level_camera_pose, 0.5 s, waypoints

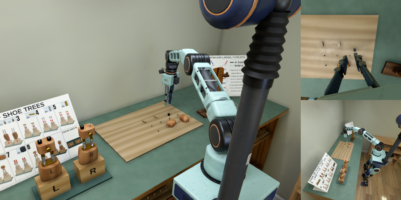R 130 695 1302, -2 100 -2, 58 2 81, 27. Base. Camera 811, 1 47 88, 100 -3 0
R532674575498600498558502581027 B500500500

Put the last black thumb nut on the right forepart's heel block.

R535681580499600500558501582027
